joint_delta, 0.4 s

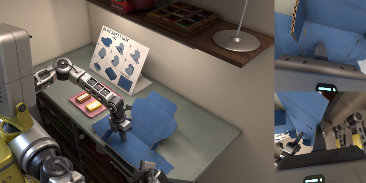R joints 74 87 -100 116 -53 44 -131, 351 -253 32, 15 70 -70, -68 -44 -59, 0. L joints 97 4 -115 82 -78 57 -105, 444 -64 15, 4 -18 -98, 1 -98 18, 0. Torso joints 328. Base. Camera -79 -704 983, 54 56 -63, 72 -69 0

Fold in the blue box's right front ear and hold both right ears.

R587381472400539585670501 L490498493493494493498501 B500500500
